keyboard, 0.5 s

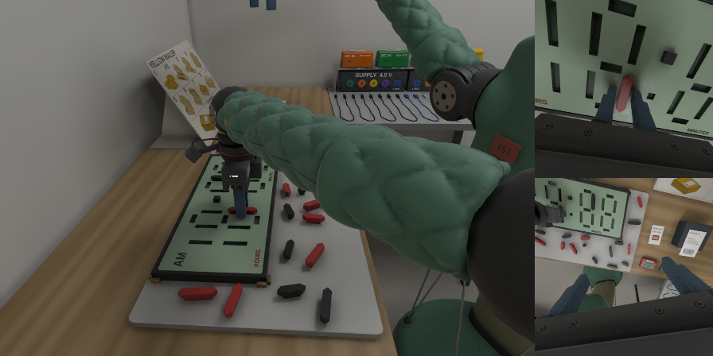R -13 42 867, 0 100 0, -33 0 94, 110. L -64 407 589, 0 100 0, 7 0 100, 24. Camera 450, -1 50 87, 100 3 0

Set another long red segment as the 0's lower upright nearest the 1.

L> d34 r26 w7 q7
